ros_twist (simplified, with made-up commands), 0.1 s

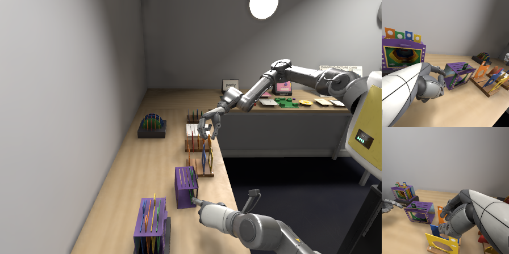R 588 -310 1022, 6 62 -78, 100 1 9, 16, tips 16 35 134, 25 66 136, 7 67 136, -11 43 72. L 605 4 927, -14 -75 -64, -98 19 -1, 0, tips 27 -85 102, 31 -119 131, 6 -43 70, -10 -40 64. Base. Camera 712 522 1496, -4 -89 -46, -100 4 2

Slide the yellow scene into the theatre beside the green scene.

right_twist: {linear: {x: -0.031, y: -0.064, z: -0.006}, angular: {x: 0.00, y: 0.00, z: 0.00}}
right_gripper: {position: 0.015}
right_thumb: {thumb_x: 0.000, thumb_y: 0.000, thumb_z: 0.000}
right_index: {index_x: 0.000, index_y: 0.000, index_z: 0.000}
right_middle: {middle_x: 0.000, middle_y: 0.000, middle_z: 0.000}
right_ring: {ring_x: 0.000, ring_y: 0.000, ring_z: 0.000}
left_twist: {linear: {x: 0.000, y: 0.000, z: 0.000}, angular: {x: 0.00, y: 0.00, z: 0.00}}
left_gripper: {position: 0.000}
left_thumb: {thumb_x: 0.000, thumb_y: 0.000, thumb_z: 0.000}
left_index: {index_x: 0.000, index_y: 0.000, index_z: 0.000}
left_middle: {middle_x: 0.000, middle_y: 0.000, middle_z: 0.000}
left_ring: {ring_x: 0.000, ring_y: 0.000, ring_z: 0.000}
cmd_vel: {linear: {x: 0.000, y: 0.000}, angular: {z: 0.00}}
